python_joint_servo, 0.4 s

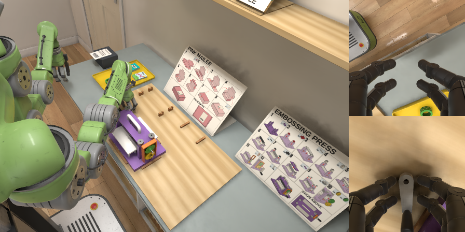R joints -48 45 28 19 37 -113 149, 484 245 31, 0 0 -100, 42 -91 0, 32, tips 18 -24 146, 18 24 146, -18 24 147, -18 -24 146. L joints 58 -15 90 41 67 -156 -111, 301 555 114, 0 -1 -100, 50 87 -1, 34, tips 19 25 147, 18 -25 147, -18 -25 147, -18 25 146. Torso joints 654. Base. Camera 120 -494 895, 47 48 -74, 78 -62 9
right.servo_j([-0.830, 0.786, 0.492, 0.334, 0.648, -1.968, 2.609])
right.gripper.move(0.032)
right.move_thumb(0.018, -0.024, 0.146)
right.move_index(0.018, 0.024, 0.146)
right.move_middle(-0.018, 0.024, 0.147)
right.move_ring(-0.018, -0.024, 0.146)
left.servo_j([1.019, -0.266, 1.565, 0.720, 1.175, -2.728, -1.939])
left.gripper.move(0.034)
left.move_thumb(0.019, 0.025, 0.147)
left.move_index(0.018, -0.025, 0.147)
left.move_middle(-0.018, -0.025, 0.147)
left.move_ring(-0.018, 0.025, 0.146)
torso.move(0.654)
base.move(0.000, 0.000, 0.000)

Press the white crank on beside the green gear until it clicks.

right.servo_j([-0.831, 0.783, 0.487, 0.337, 0.643, -1.959, 2.604])
right.gripper.move(0.023)
right.move_thumb(0.018, -0.019, 0.146)
right.move_index(0.018, 0.020, 0.146)
right.move_middle(-0.018, 0.019, 0.147)
right.move_ring(-0.018, -0.020, 0.146)
